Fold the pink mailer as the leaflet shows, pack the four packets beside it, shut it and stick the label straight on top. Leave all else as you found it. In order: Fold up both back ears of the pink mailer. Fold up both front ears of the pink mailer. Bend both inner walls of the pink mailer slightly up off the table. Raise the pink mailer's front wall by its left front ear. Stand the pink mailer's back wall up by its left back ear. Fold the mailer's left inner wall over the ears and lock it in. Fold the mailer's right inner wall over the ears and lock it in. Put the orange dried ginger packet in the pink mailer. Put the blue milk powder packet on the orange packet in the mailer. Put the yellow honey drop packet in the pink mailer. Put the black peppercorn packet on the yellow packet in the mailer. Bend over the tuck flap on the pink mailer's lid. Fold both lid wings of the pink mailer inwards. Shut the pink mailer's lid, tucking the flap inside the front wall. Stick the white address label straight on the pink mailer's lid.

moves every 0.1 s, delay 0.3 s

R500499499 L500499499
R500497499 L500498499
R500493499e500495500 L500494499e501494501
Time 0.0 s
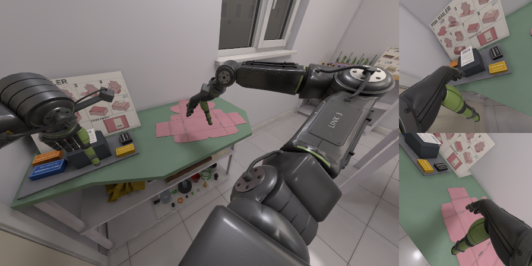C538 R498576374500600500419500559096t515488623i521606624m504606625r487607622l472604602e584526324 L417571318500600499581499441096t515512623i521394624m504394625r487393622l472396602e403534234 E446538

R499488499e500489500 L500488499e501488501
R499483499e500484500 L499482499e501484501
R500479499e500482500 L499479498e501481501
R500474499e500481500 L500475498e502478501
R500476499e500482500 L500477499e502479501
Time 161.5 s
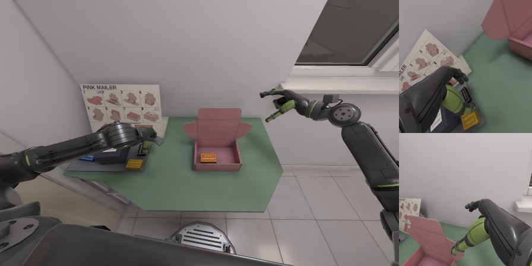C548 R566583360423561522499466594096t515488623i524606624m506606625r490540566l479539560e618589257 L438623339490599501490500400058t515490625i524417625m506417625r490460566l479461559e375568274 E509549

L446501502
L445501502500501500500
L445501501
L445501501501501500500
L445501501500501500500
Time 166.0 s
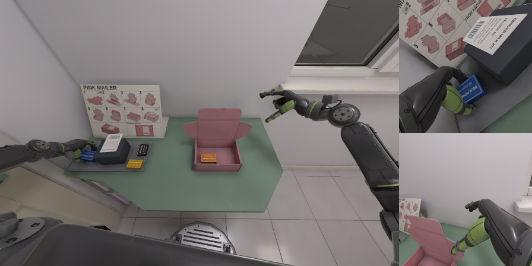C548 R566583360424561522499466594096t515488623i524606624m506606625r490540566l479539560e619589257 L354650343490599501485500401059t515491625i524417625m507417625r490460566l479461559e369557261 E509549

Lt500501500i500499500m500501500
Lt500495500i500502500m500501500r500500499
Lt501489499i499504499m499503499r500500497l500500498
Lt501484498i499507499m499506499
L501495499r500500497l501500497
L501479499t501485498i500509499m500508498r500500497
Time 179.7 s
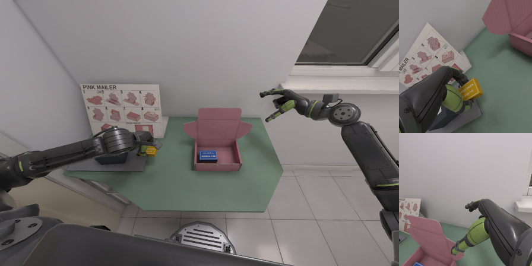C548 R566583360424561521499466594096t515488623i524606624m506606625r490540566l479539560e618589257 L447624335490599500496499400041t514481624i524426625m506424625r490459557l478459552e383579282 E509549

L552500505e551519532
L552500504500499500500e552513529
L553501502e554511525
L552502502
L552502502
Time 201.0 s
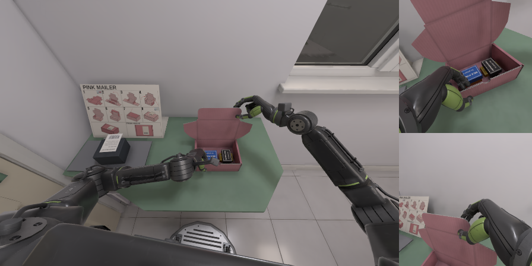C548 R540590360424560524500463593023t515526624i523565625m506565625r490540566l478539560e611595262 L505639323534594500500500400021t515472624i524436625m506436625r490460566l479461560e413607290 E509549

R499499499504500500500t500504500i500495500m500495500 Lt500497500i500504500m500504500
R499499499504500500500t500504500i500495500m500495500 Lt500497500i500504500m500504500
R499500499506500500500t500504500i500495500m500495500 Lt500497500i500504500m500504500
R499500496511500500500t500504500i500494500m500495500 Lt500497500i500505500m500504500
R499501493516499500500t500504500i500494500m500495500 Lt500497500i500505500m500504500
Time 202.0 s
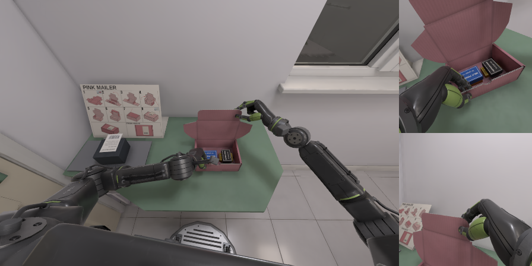C548 R540590358423547543500433574003t517535624i524556626m506551624r490540566l479539559e611601255 L505639324534594500500500400002t515464624i524447626m506447626r490460566l479461560e413607290 E509549

R498507494519500500500t500521491r500500497l501500498 Lt502481492r500500497l501499497
R498508494519500500500t498521491r500500497l500500498 Lt502481492i498511495m499510495r500500497
R498509495520500499500i494483493m501496497r500500497l500500498 Li498512495l500500498
R498510496519500499500 Lr500500497l500500498
R498512496519500500500t497520492i494482493m500495497r500501497l500501498 Ll500500498
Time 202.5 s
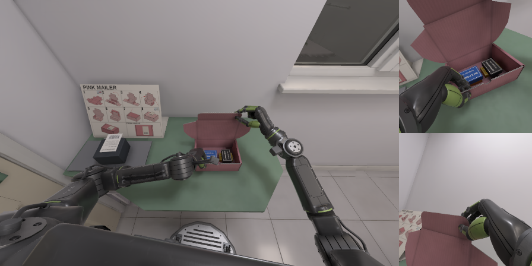C548 R540592356423530556500412548000t519538623i527556626m504547622r490540561l479539555e587621248 L505639324534594500500500400000t515461623i523448625m506448624r490460562l479460556e413607291 E509549

R498514495517500500500 L500499499
R498515495515500500500t496517493m499492496l500501498 Li497511495r500499497l500499498
R498516496511499500500
R498516497507499500500i495485493m500490494r499501499l500501498
R498516498
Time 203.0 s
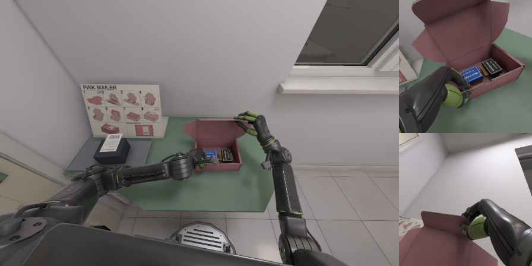C548 R540596354424511564500401517000t518540623i525554626m505550623r490541558l479541553e568627249 L505639325534594500500500400000t516461623i524448625m507448624r490460559l479460553e413607291 E509549

R498515499 Lr499499499l500499499
R499514500t500519492i497490496m501487493r500501499
R499513501
Lr500498499
hold
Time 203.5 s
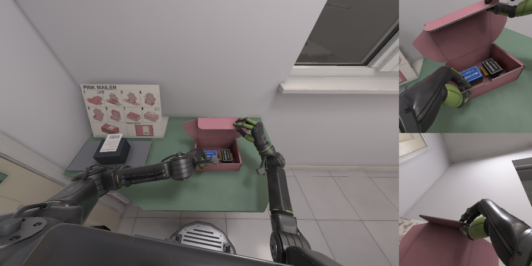C548 R540603353424506565501400509000t514539623i524550624m503555625r490542557l478542551e564627250 L505639325534594500500500400000t516461623i524448625m507448624r490458556l478459551e414607291 E509549

hold
hold
hold
hold
Rt502512495i498495497m501486493 Lt501487495i498507497m499506497
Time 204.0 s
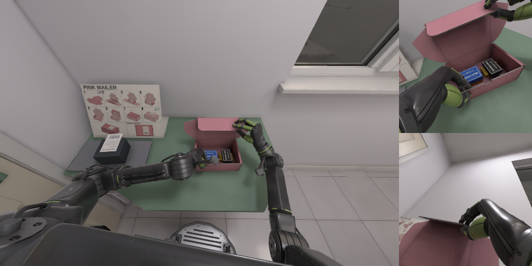C548 R540604353424505565501400509000t513539623i524550625m504556625r490542556l478542551e564627251 L505639325534594500500500400000t516461623i524448625m507448624r490457556l478458551e414607291 E509549

Rt500503499i500499500m501497499 Lt500497499i499502499m500502499
Rt500498500i500502500m500502500 Lt500502500i500498500m500498500
Rt500497500i500503500m499504500 Lt500504500i500496500m500496500
Rt500493500i500508499m499506499r500500501l500500501 Lt500507500i501491500m500491500r500501501l500500501
Rt501486501i500518500m500514499r500500503l500499504 Lt500516501i500482500m500483500r500502504l501502503
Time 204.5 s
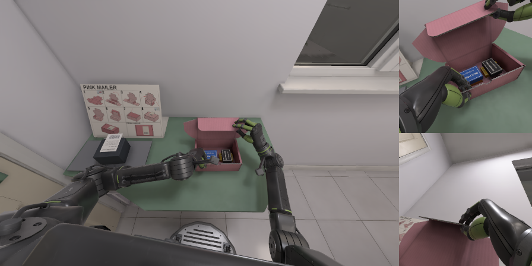C548 R540605353424506565501400510001t513538623i524552625m504558626r490542556l478542551e564627250 L505639324534594500500500400000t516462623i524447625m507447624r490457556l478458551e414607291 E509549

R499501499t502488501i500518499m502514499r500499504l501497504 Lt500511501i500486500m500486501r500501503l501502505
Ri499516499m502511499r500498507l500499504 Lm499491501r500502506l500501503
Ri498509498m502506499l500500502 Lr500500504l500500502
Ri498504500m503502500r500500503l500500502 Lr500500504l500500502
Rt500499500i499499500m503499500r500500502 Lr500500503
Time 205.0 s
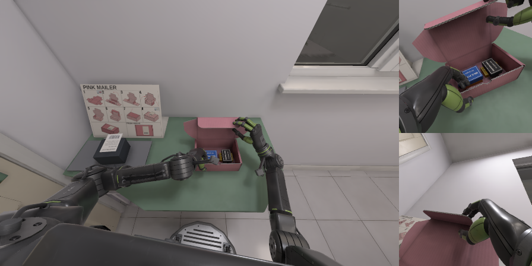C548 R540606353424507564500401511035t514525624i524575624m505576625r490541561l478539555e564627250 L505639324534594500500500400031t516476624i524430625m507430625r490459560l479460555e413607290 E509549

Ri499496501m502496500r500500502l501500502 Ll500500502
Ri500494501m500495500 Lr500500502l500500502
Ri500493501m499494500l500500502 Lr500500502
Ri500492500m499494500
Ri500492500m499494500
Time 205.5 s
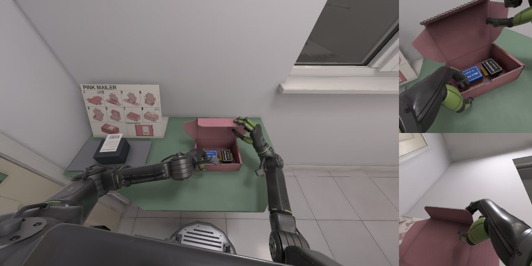C548 R540605353423507564500401511039t515523624i523578625m508577625r490540565l479540558e564627250 L505639324534594500500500400032t516476624i524430625m506430625r490459565l478460558e413607290 E509549

Ri500493500m499495500l501500501 Ll501501501
Rm499495500
R502497500498500499500i500495499 L500495499
R508486502491501499500e518499494 L498481500
R515478503485502500500i501497499e534497489 L492469502500500497500
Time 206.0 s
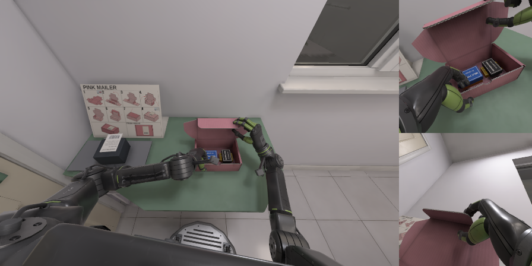C548 R540605353423506564500401510033t515523624i523571626m507572625r490540566l479539559e564627250 L505639324534594500500500400032t516476624i524430625m506430625r490459566l479461559e413607290 E509549

R519480498483502500500 L476469507500499492500
R520485494483502500500i501502500m500501500 L462473513500498489500
R520487494483502501500i500503501 L455475517501498487500e444467477
R519489495483501501500 L457475521501498486500e448462476
R519492498483501500500m500501500 L464474529501498487500
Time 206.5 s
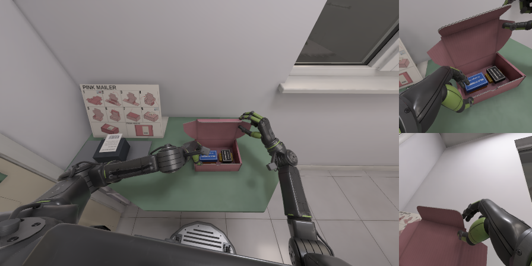C548 R547598353425524562500407536029t515523624i524567625m506569625r490540566l479539559e580625244 L496626328543590501502500400032t516476624i524430625m506430625r490459566l479461560e401599288 E509549

R519494501483502500500 L473475536500498488500
R518496503483502500500 L480475541500498489500
R517497503483502500500e546458502 L486474543501498491500
R517497503483502500500 L489475543501498492500
R516498504483502500500 L491479537500499493500
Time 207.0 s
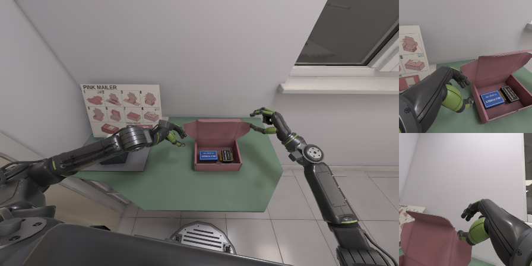C548 R558595353427543553501423564032t515523624i524570626m507570625r490540566l479539559e606611241 L479612346563577504506500400032t516476624i524430625m506430625r490459566l479461560e384583281 E509549

R514498505482502501500 L494487521500499496500
R513499505482502500500 L497494507
R510501504483502500500
R507502505483502500500
R504503507482502500500 L500500499
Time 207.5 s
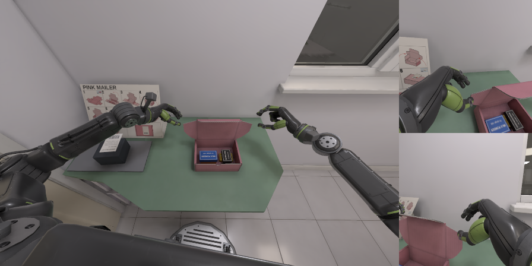C548 R566596355428558538504448586032t515523624i524570626m507570625r490540566l479539559e623587245 L475603361570571505508500400032t516476624i524430625m506430625r490459566l479461560e385580285 E509549

R502504508482502500500
R500506508483502500500
R498506507483502500500e496491520
R496506507483502500500
R496505506486501500500
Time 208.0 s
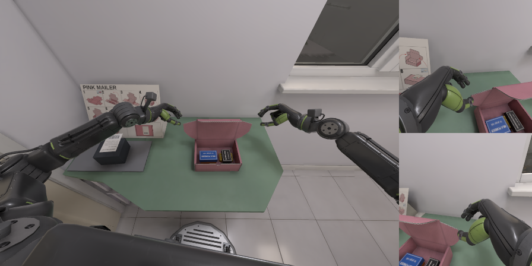C548 R568599359429568520507479598032t515523624i524570626m507570625r490540566l479539559e625578254 L475603361570571506508500400032t516476624i524430625m506430625r490459566l479461560e385580285 E509549

R497503503492500500500
R499501500497500499500
hold
R500499499500500500500
hold
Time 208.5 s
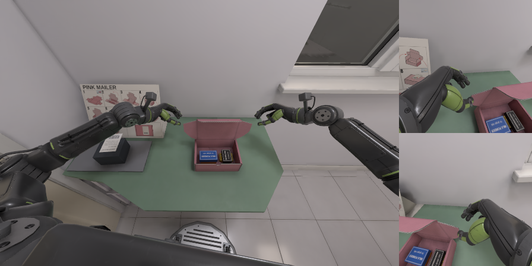C548 R567602361430571506509500600032t515523624i524570626m507570625r490540566l479539559e622576261 L475603361570571506508500400032t516476624i524430625m506430625r490459566l479461560e385580285 E509549

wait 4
R499499499
hold
hold
R490507498500499500500 L508508497
R480516497500498500500 L516516496
R479518497 L517517497
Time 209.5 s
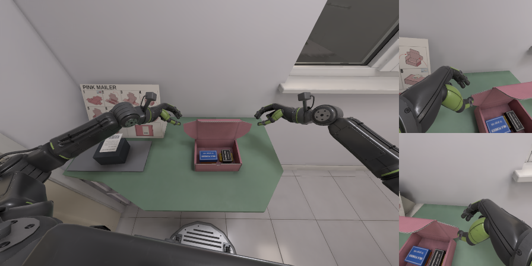C548 R566602361430571506509500600032t515523624i524570626m507570625r490540566l479539559e622576261 L475603361570571506508500400032t516476624i524430625m506430625r490459566l479461560e385580285 E509549

R485513499 L513512500
R492507499 L507506500
L502501499
L500499498
hold
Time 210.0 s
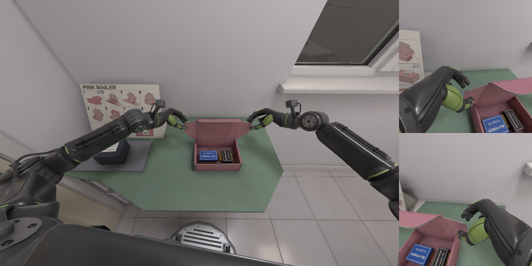C548 R558610360429571505507501600032t515523624i524570626m507570625r490540566l479539559e620579263 L482610361570571505508500400032t516476624i524430625m506430625r490459566l479461560e390587287 E509549

R500499499
hold
Rt500505500i500494500m500495500 Lt499496500i500504500m500505500
hold
Ri500494500m500495500 Lm500505500
Rt500504500i500494500m500495500 Lt500497501i500504501m500505500
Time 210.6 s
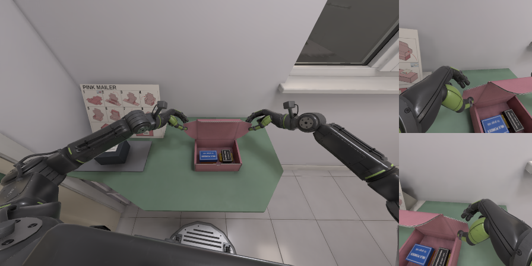C548 R558610361429571505507500600030t515524624i524569626m506570625r490540566l479539559e620580263 L482611361570571506508500400030t515476624i524431625m506430625r490459566l479461560e390587287 E509549

Rt500504500i500494500m500495500 Lt500497501m500505500
Rt500504500i500493500m500495500 Lt500497500i500505500m500505500
Rt500504500i500493499m500495500 Lt500495500i499507500m500505500
Rt500504500i500493499m500495500 Lt500494500i499507500m500505500
Rt500504500i500494500m500495500 Li500506500m500505500
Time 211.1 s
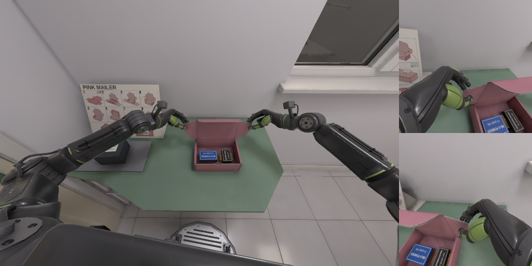C548 R558610361429571505507500600014t515531624i524559626m506561625r490540566l479539559e620580263 L482611361570571506508500400018t515470625i524437626m506439625r490459566l479461560e390587287 E509549

Rt500504500m500495500 Lt500495500i500507500m500505500
Rt500504500m500495500 Lt500494500i500507500m500505500
Rt500505500m500495500 Lt500494500m500505500
R499499498500501500500t500503499i499496499m500498499 L500499498t500495498i499503498m500502498r500500499
R499499497500502500500t501510496i498492497m499496497r500500498l500500498 L500499497500498499500t501488495i498506497m499505496r500500497l500499498
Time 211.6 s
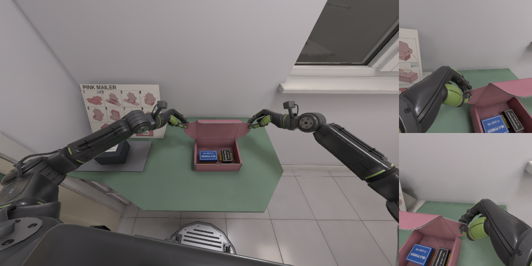C548 R558610361429571505507500600001t515536624i524552626m507554626r490540566l479539559e620579263 L482610360570571506508500400002t515463625i524447626m506446626r490459566l479461560e390587287 E509549

R499499495500504500500t502517493i497489496m499493495r500500497 L500499495500496500500t502481492i498509496m499508495l501500497
R500499493500506500500t502520492i497489495m499492495l500500497 L500499494500494500500t503481492i498509496r500500497
R499499491500508500500m499491496r500500497 L500499491500492500500t503481492i498510496m500509495r500500497l501500497
R498499489500511500500i496490496r500500497l501501498 L501499489500489500500r500500497
R496499486500513500500l501501498 L503499487500486500500m499510495r500500497l500500498e509513499
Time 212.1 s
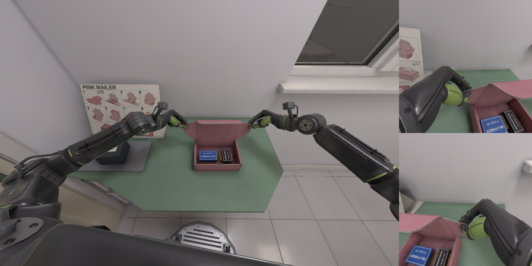C548 R558610359430571508512500599000t515538624i524550626m506552625r490540564l479540558e621579262 L482611359570571508512500401000t515461624i524449625m506447625r490459564l479461557e390588286 E509549

R493499485500515500500t503519493m500491495r500500497l501501498 L506499485501484500500r500500497l500500498e514517501
R490499485500516500500 L509498485501483500500
R487499486500516501500t505519493r500501497l500500498 L512498485500484499500t504482493i497508497r500499497l500499498
R483499487500516501500 L515498486500484499500
R480500488500516501500i497489495r500501498l500500498e487518508 L518499487500484499500
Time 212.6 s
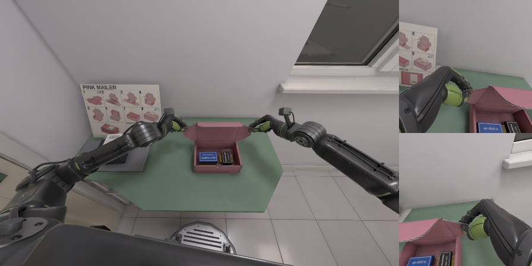C548 R557610354435571527539500592000t513539624i523550626m507552625r490540560l479541554e623581255 L483611354564571528540501408000t513460624i525450625m506446625r490460559l479461554e395596285 E509549

R480500490500516501500 L519500489500483499500i496512494r499499498l500499499
R480500492500517500500m499494497r499501499l500501499 L519500491500483499500i496513495m500507497
R479501493500517500500 L519500493499483500500
R479501495500516500500 L519500495499484500500m500504498r500499499l500499499e545510513
R481501497499511500500t501520492m499496498r500501499l500500499 L518501496500489500500
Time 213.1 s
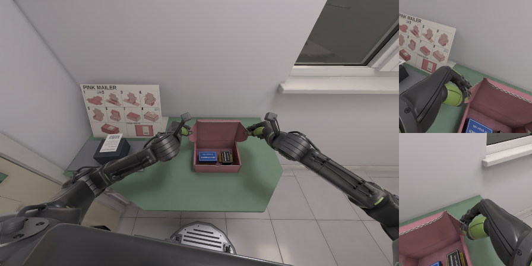C548 R551609349447571547567500575000t516538624i523553626m507550624r490541557l479541552e616591258 L489610349552570548568500426000t516462624i525445626m506450624r490458556l478459552e414608289 E509549

R483501499499504500500 L516501498
R486506493503500500500t498520492m499497499r500501499 L513505492503501500500
R489514481510498502500 L510513480510502499500t497480492i496516493
R491520474513497503500e508513467 L509519473513503498500
R491521476512496502500 L508521476512504498500t495481492i495518493
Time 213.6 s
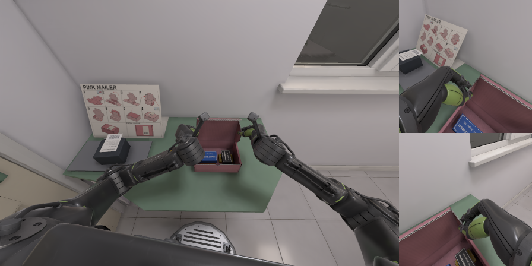C548 R546609347458569559580498560000t519537624i523556627m506549624r490543556l478541551e607599263 L495610347542569559581502441001t520462624i525443627m506449624r490457556l478458551e429612292 E509549

R492523482510496502500t495520492m500497498 L507522483510505499500t498480492i495517494m499507496e489513474
R493524486508496502500 L506523486509505499500e490512473
R493525488508496502500 L505524488509504499500
R494526490508496502500 L504525490509504499500
R494525491507496501500 L503523492508504499500
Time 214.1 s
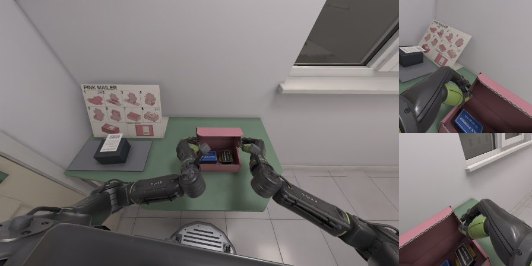C548 R545617338456551574580486558001t517537624i524557627m506551625r490543556l478541551e610605248 L495618338543551575581514443003t519462624i524441627m506448624r490457556l478458551e424619280 E509549

R495522493506496501500 L502520493506504499500
R497520494505496501500 L502517494505504499500
R499517496504497500500t496520492 L501515497504504500500
R499514498502497500500 L501511498502504500500
L502507500500503501500
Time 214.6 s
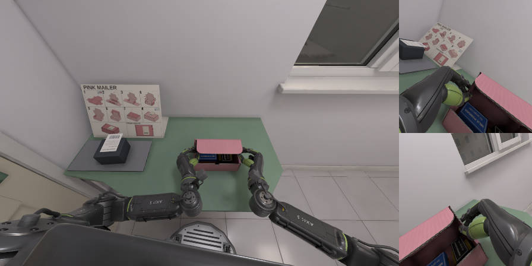C548 R546626333453536581580478556002t516536625i524556627m506552625r490543556l478541551e609608237 L495627333545536581581521445003t518462624i524442627m506448625r490457556l478458551e420621273 E509549

hold
Rm500497499
hold
R499505500t498511496i499491497m500498499 L502503501t502483494i498513496m499507497
Rt499500500i500499500m500500499 L500503501t502485495i498512496m500506497
R499504499t500498500i499502500m500502500 L499503502498503501500t501487496m500505498
R499504498t499496500i499504500m500505501 L498502502499504501500t500488496i497510497m500503499
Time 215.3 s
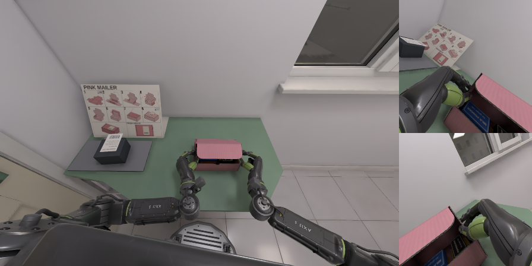C548 R546628332452532581579477556003t516535625i524556627m506551625r490543556l478541551e609609236 L495629332546533582580523445002t517462624i524443627m506448625r490457556l478458551e418621271 E509549

R500503498t499491499i498511498m500512501r500499502l500499501 L497501501t499489496
R500501498t498478499i501524496m500519501r500497503l501498505 Li498509497m500502499
Rt499469498i499534496m500530500r500498506l500499504 Li498508497m500501499
R501499498t500470500i500532499m500532501r500499504 L500502500t499489497
R504496490499500499500i500518500m500527499l501499504e509492496 Lt499490497
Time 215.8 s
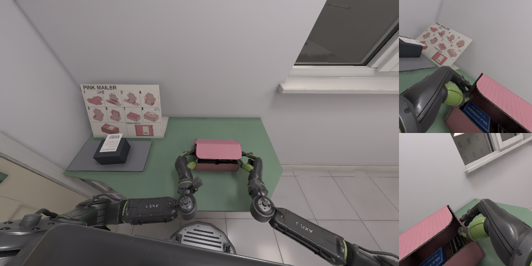C548 R546629331451534580578478558017t516528625i523562628m506559625r490542557l478541551e610608234 L493629332549534581579523443003t518464625i525443627m506449624r490457556l478458551e416620271 E509549

R511492476498498498500t500492500i501508500m500515499r500500502l501499504e519481487 Lr500500501l500500501
R520485477495495496500r500500502l501499504e530466486 Li499508498
R530477492491492494500i500501500m500502500r500500502e537449494
R532471506488489492500r500500502
R526471511487488491500r500500502
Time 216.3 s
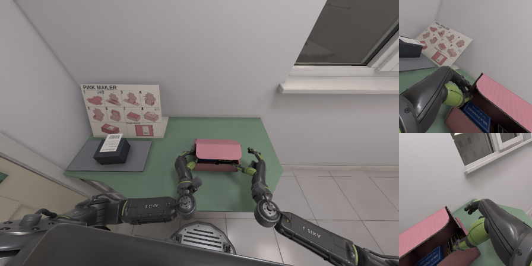C548 R549627324450537578577477560087t515495625i524598625m506597625r490540562l479539558e618600230 L493629332549534580578523442003t518464625i525443627m506449624r490457556l478458551e416620271 E509549

R516474512488489491500r500500502 Lm500500501
R509476512488489491500
R503478512487489491500
R498478512488489491500 Li497509497m500501499
R496480512488489491500
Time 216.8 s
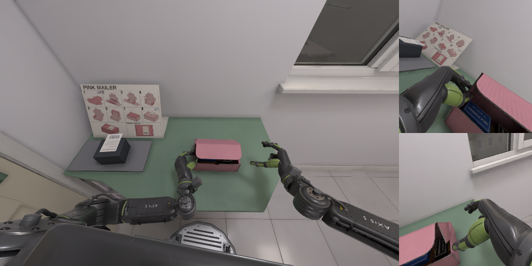C548 R562614327444561556559482578088t515495624i524599625m506599625r490540565l479539560e631573232 L493629332549534580578523442003t519464625i526443627m506449624r490457557l478458552e415620271 E509549

R494481512487489491500
R490483511487489492500
R487485511487488491500
R483489510487488491500
R477493508487489491500
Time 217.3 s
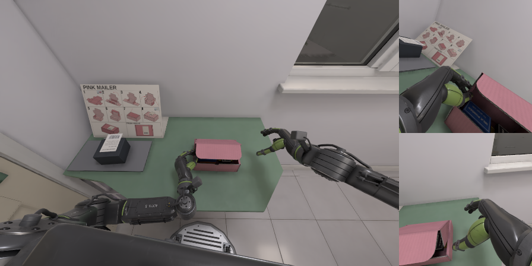C548 R561604332447580528539493592088t515495624i524599625m506599625r490540566l479539560e631567243 L493629332549534580578523442003t519464625i525443627m506449624r490457557l478458552e415620271 E509549

R470499506488489491500
R462505505488488491500e476500549
R456510504488488491500e470499551
R452512503488489491500
R453514502488489491500
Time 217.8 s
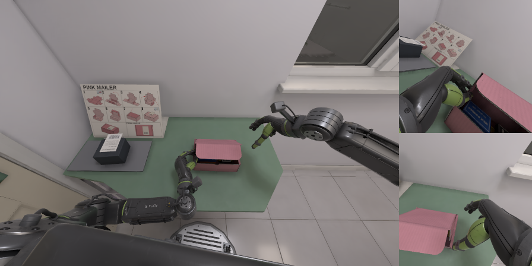C548 R550601336458591497519511598088t515495624i524599625m506599625r490540566l479539560e622567267 L493629332549534580578523442003t519464625i525443627m506449624r490457557l478458552e415620271 E509549

R454516501489490492500
R465519498494493494500
R481523494500496497500
R494524494507499499500
R500518497513500500500
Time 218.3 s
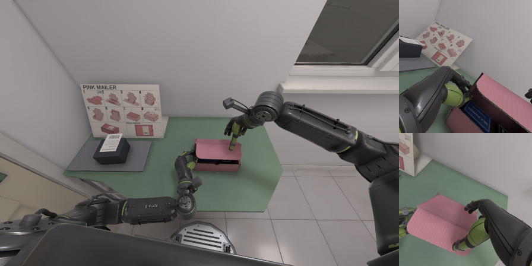C548 R526609336477592470502531595088t515495624i524599625m506599625r490540566l479539560e602568289 L493629332549534580578523442003t519464625i525443627m506450624r490457557l478458552e416620271 E509549

R501510499512500500500 Li498507498m500500501
R500505499t499501500
hold
hold
Rm500499500 L500499499t499492498i499506498m500500499
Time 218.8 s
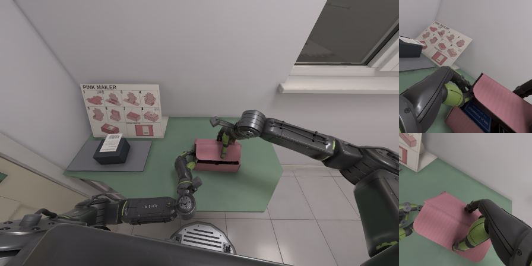C548 R523619335479596483500517598089t516494624i524599625m506599625r490540566l479539560e603574287 L493630332549534580578523442003t519464625i525443627m506449625r490457557l478458552e415620271 E509549

Rt499502500 Lt500497499i500502499e498497503
L499499498t500501500i500499500m500499500
Rm500499501 L499499497t500503500i499497500m500496501
L499499496t500505500i499495500m500494501
Rt499503501 Lt498511499i500490498m500487500r500501502l501502503
